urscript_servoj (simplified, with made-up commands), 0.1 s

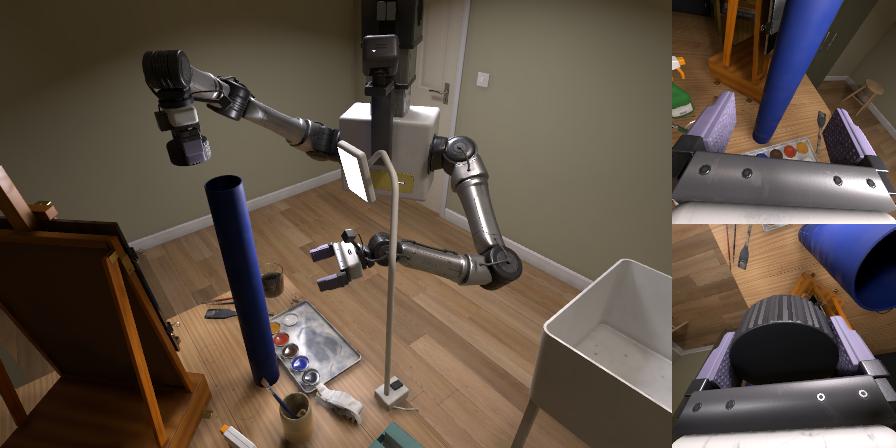R joints 132 30 -112 52 118 -113 -122, 584 -325 707, 0 0 -100, 61 79 0, 87. L joints 54 27 -60 111 44 -33 25, 547 -45 398, 50 -84 -20, -84 -53 12, 94. Torso joints 584. Camera 1246 288 1032, -78 -31 -54, -34 94 -4
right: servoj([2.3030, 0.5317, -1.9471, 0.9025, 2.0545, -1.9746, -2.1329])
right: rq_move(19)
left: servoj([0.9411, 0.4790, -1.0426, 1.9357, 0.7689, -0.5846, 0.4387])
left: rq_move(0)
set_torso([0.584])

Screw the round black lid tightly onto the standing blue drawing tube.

right: servoj([2.2671, 0.3974, -1.9222, 0.7649, 2.0649, -1.9912, -2.2595])
right: rq_move(46)
left: servoj([1.0344, 0.3857, -1.1095, 1.7813, 0.8456, -0.4194, 0.3153])
